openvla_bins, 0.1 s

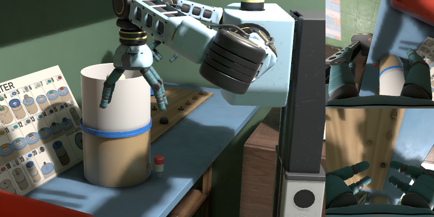R 12 -173 1906, 0 96 30, 97 8 -24, 36, tips 19 -26 111, 19 26 111, -19 26 111, -19 -26 111. L -65 -15 1144, 0 95 32, -99 -5 12, 112, tips 18 66 131, 19 -66 131, -19 -66 131, -19 66 131. Base. Camera 640, 1 -95 -31

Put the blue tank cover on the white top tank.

133 128 147 128 120 127 84 128 128 128 128 128 128 128 128 128 128 128 128 128 128 128 128 128 128 255 128 128 128 128 128 128 128 128 128 128 128 128 128 128 128
